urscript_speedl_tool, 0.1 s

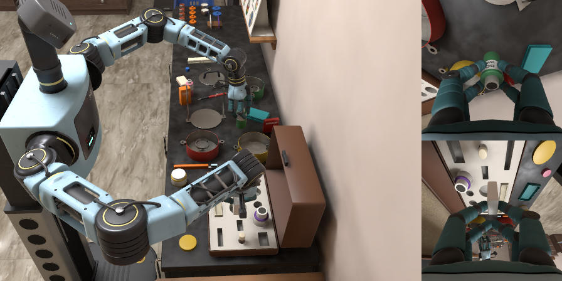R 73 835 694, -3 91 42, -100 -1 -4, 10, tips 19 -11 131, 19 15 130, -19 5 128, -19 -6 127. L 118 915 1151, 16 98 -7, 44 0 90, 16, tips 19 16 130, 19 -16 130, -19 -15 130, -19 16 130. Base. Camera 1013, 0 68 74, 100 0 0

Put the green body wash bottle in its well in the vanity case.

speedl(in_tool([-0.003, 0.003, -0.001, 0.00, 0.00, 0.00]), a=5) # right
rq_move(255) # right
set_thumb([0.000, 0.000, 0.000]) # right
set_index([0.000, 0.000, 0.000]) # right
set_middle([0.000, 0.000, 0.000]) # right
set_ring([0.000, 0.000, 0.000]) # right
speedl(in_tool([-0.090, -0.202, -0.070, -0.05, -0.01, -0.19]), a=5) # left
rq_move(252) # left
set_thumb([-0.005, -0.015, -0.010]) # left
set_index([0.000, 0.020, -0.015]) # left
set_middle([0.000, 0.020, -0.015]) # left
set_ring([0.000, -0.025, -0.015]) # left
set_base([0.000, 0.000, 0.00])
